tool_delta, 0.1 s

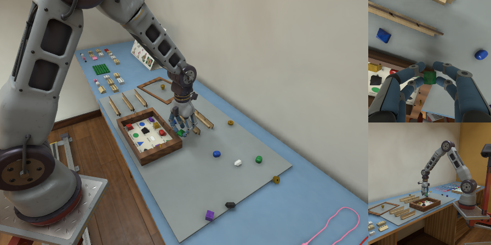R -6 553 631, 1 100 0, 80 -1 -60, 14, tips 18 -16 146, 18 14 145, -18 20 147, -18 -20 147. Base. Camera 1402, 0 63 77, 100 0 0

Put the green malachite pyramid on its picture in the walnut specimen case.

R482480497501499459499t500499500i500501500m500494498r500506498 B500500500
